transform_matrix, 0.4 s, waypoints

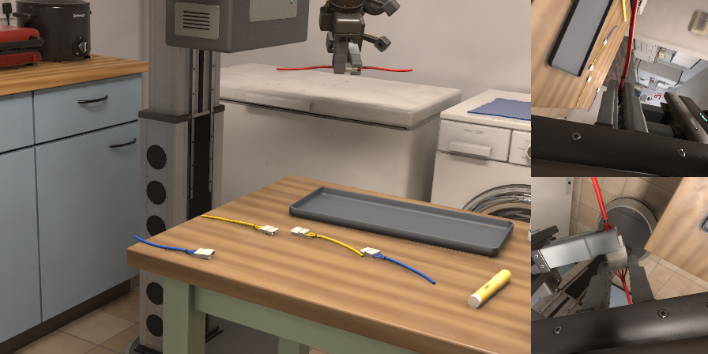R 386 -178 238, -19 32 -93, 52 -77 -37, 21. L 411 -152 233, 53 -76 -37, 22 -31 93, 6. Camera 1032 -1566 442, -48 83 -28, 86 51 4
right matrix: 0.829 0.524 -0.194 0.386 0.558 -0.767 0.317 -0.178 0.017 -0.371 -0.928 0.238; gripper: 0.021
left matrix: 0.819 0.216 0.532 0.411 0.574 -0.305 -0.760 -0.152 -0.002 0.927 -0.374 0.233; gripper: 0.006

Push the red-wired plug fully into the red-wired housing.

right matrix: 0.834 0.523 -0.179 0.389 0.551 -0.768 0.327 -0.176 0.033 -0.371 -0.928 0.238; gripper: 0.000
left matrix: 0.821 0.217 0.529 0.405 0.571 -0.304 -0.762 -0.157 -0.005 0.928 -0.373 0.232; gripper: 0.000
